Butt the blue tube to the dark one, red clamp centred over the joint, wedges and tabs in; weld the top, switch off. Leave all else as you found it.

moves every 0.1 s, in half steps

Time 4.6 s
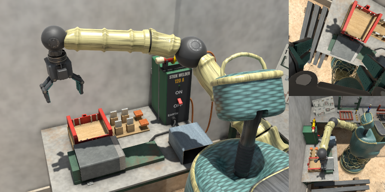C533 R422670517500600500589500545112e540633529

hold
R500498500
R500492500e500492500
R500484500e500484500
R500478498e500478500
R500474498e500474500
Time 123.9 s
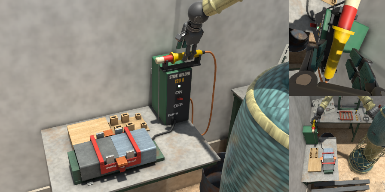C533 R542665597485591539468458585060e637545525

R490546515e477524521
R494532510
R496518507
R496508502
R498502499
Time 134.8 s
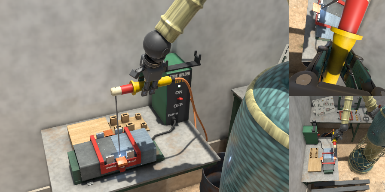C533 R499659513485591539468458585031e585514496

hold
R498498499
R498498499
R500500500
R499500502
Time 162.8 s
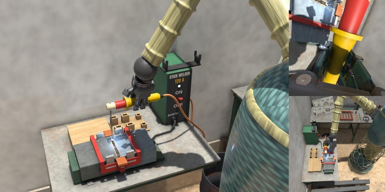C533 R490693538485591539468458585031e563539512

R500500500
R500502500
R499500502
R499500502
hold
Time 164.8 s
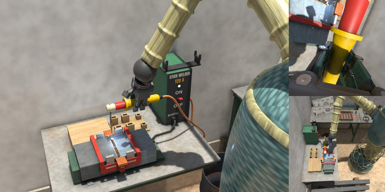C533 R489696540485591539468458585031e562541513

R499498502
R500500500
R500500500
hold
R498500499
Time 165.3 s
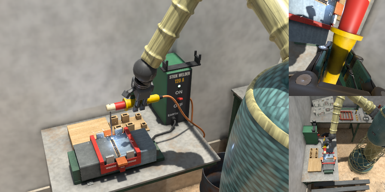C533 R489696541485591539468458585031e561542514

R497500501
hold
R500498500
R500500500
hold
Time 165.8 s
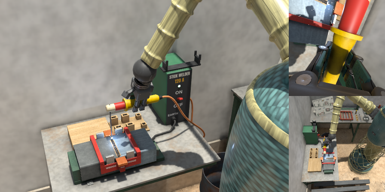C533 R489697541485591539468458585031e561542514

R499500502
hold
R500498500
R500498500
R500500500
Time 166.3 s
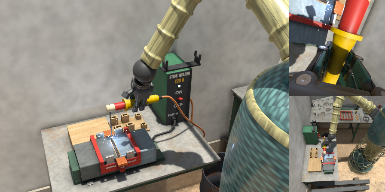C533 R489697542485591539468458585031e561543514

R498500499
R497500501
hold
R500498500
R500498500
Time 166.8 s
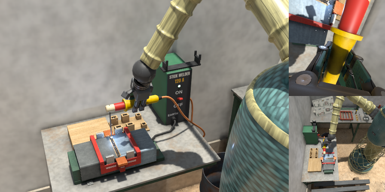C533 R489698542485591539468458585031e560543514

R500500500
R500500500
hold
R499500502
hold
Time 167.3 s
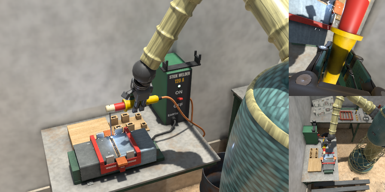C533 R489699543485591539468458585031e560544515

R497502501
R498502499
R500502500
R500502500
R501496498
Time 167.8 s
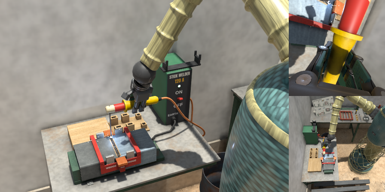C533 R488700543485591539468458585031e560545515

hold
R499496497
hold
hold
hold
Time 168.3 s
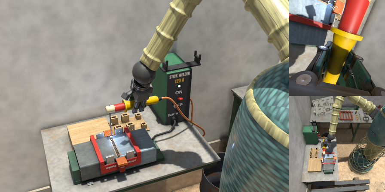C533 R488700543485591539468458585031e560545515

hold
R498498499
hold
R497500501
R499500502
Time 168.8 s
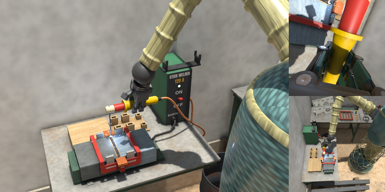C533 R488700543485591539468458585031e559545515

R500500500
R500500500
R498500499
R498500499
R497500501
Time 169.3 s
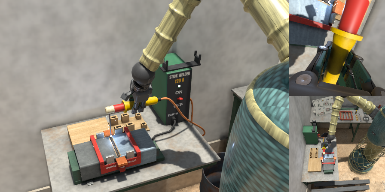C533 R488701544485591539468458585031e559546515

hold
R500498500
R500498500
R500500500
R500500500
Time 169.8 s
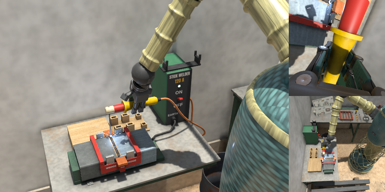C533 R488702544485591539468458585031e558546516

R499500502
hold
R498498499
R498498499
R500500500
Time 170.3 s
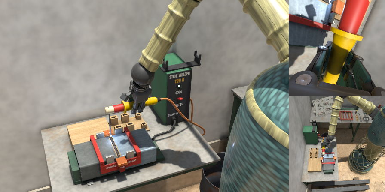C533 R487702545485591539468458585031e558547516

R499500502
hold
R500498500
R500500500
hold
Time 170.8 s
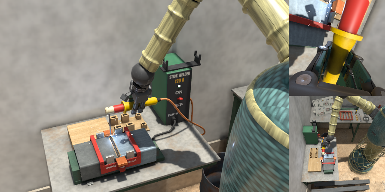C533 R487703545485591539468458585031e558548516

R497500501
hold
R499498502
R499498502
R500500500
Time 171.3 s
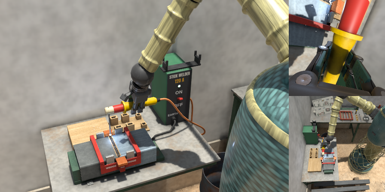C533 R487703546485591539468458585031e557548516

R500500500
R500500500
R500500500
R500500500
R497500501
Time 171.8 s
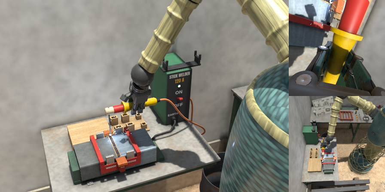C533 R487704546485591539468458585031e557549516

hold
R500498500
R500498500
R500500500
R499500502
hold
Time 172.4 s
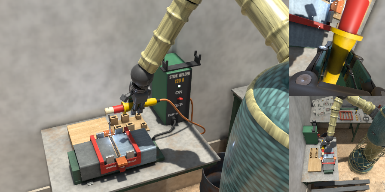C533 R487705547486591539468458585031e557549517

R498498499
R500500500
R499500502
hold
R498498499
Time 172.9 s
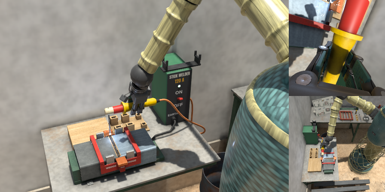C533 R486705548486591539468458585031e556550517

R500500500
R499500502
hold
R499498502
hold
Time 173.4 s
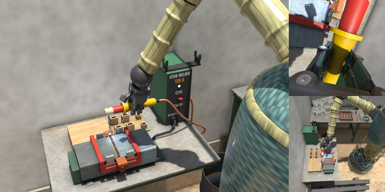C533 R486706548486591539468458585031e556550517

R498500499
R498500499
R499500502
hold
R500498500
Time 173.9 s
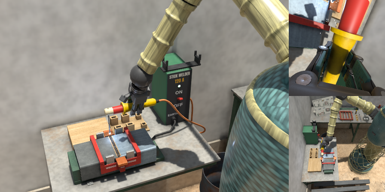C533 R486706549486591539468458585031e556551517

hold
hold
R499480497
R503458499e519474493
R513436506e537458490
R526426514e555450492
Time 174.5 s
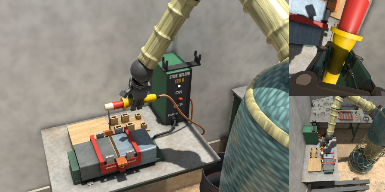C533 R487699549485591540468458585031e560545516

R549428528e572452498
R568434543e587456505
R578438549e593462506
R580440550e595466503
R577440546e598470502
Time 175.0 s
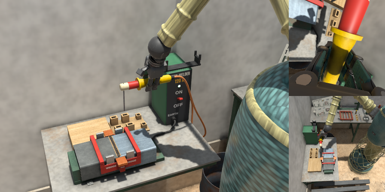C533 R505681561485591539468458585031e583533516

R577438546e602474500
R579438547e603478498
R578440549e603484498
R576444552e600492499
R570452558e593504502
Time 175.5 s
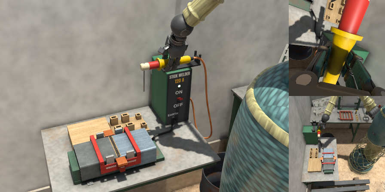C533 R526666574484591539468458585031e612528516

R561466569e579518509
R552480580e561530519
R543498586e544538528
R533510582e527542531
R522526556e505536527
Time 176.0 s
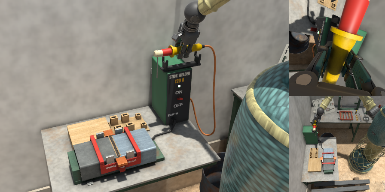C533 R539663596485591538468459585031e628537522

R511536528e487526520
R503538507e479518515
R497530498e481512512
R499520494e486508508
R499510497e493506503
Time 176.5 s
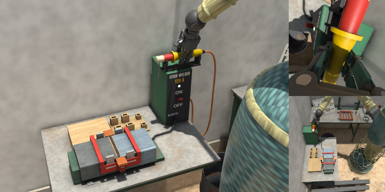C533 R541672600485591539468458585031e624541526

Re499504502
hold
hold
hold
hold
R499500497500500500529
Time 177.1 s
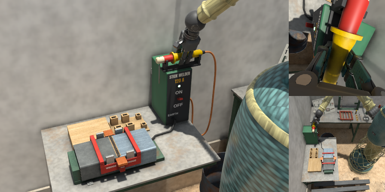C533 R541673600486591540468458585031e623541526

hold
hold
hold
R502492497
R504478490e521492492
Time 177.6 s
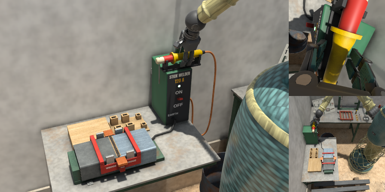C533 R541672599486591540468458585060e624541525

R505460477
R510444466
R513452449500500500496
R516478432e521464466
R517508423e508470472
